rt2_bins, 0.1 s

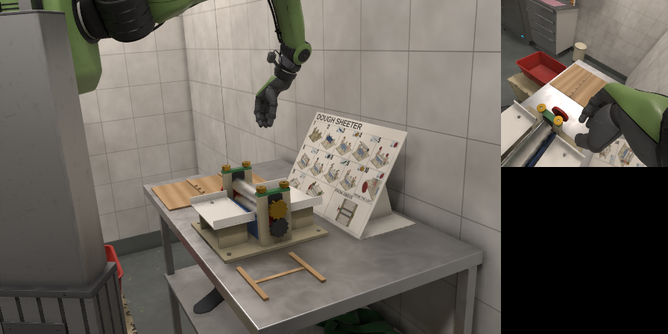R 453 -393 281, -31 5 -95, 70 69 -19, 18, tips 14 30 124, 21 64 125, 4 63 125, -12 64 121. Base. Camera -842 -548 533, 95 15 -28, 14 -99 -6

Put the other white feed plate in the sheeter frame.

0 128 128 128 128 128 128 195 129 126 128 128 130 128 129 131 129 128 131 128 128 128 128
